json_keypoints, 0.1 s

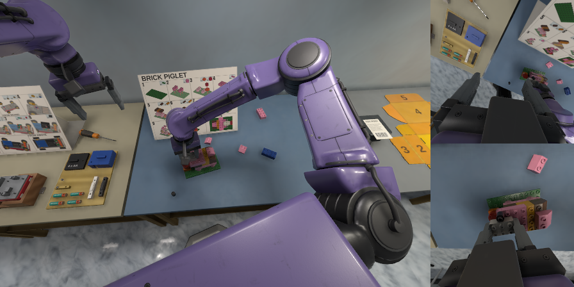R 448 -52 102, 0 0 -100, -8 -100 0, 46. L 560 146 339, 0 0 -100, 0 -100 0, 94. Base. Camera 114 -26 694, 50 -21 -84, -38 -92 0
{"right": {"points": [447.5, -52.5, 222.2, 450.4, -19.3, 102.2, 444.7, -85.4, 102.2]}, "left": {"points": [559.7, 145.9, 458.8, 559.7, 88.9, 338.8, 559.7, 202.9, 338.8]}, "base": [0.0, 0.0, 0.000]}

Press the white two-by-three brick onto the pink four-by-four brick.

{"right": {"points": [447.3, -53.6, 221.1, 449.7, -25.1, 101.2, 444.9, -81.3, 101.0]}, "left": {"points": [560.2, 145.4, 459.3, 560.3, 88.4, 339.3, 560.2, 202.4, 339.3]}}
